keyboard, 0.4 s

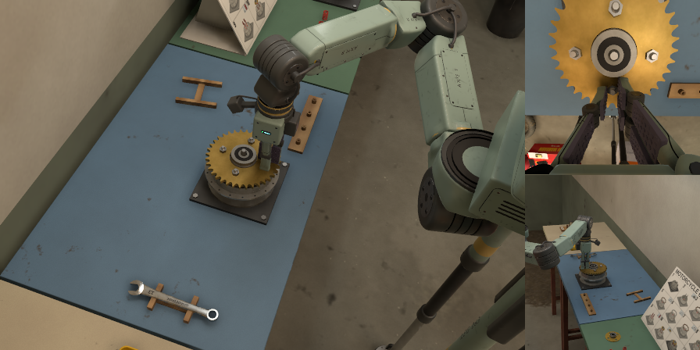R 74 797 663, 0 100 0, 31 0 95, 14. Base. Camera 903, 6 79 61, 100 -8 0

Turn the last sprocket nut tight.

> a2 f1 s3 e44 x5
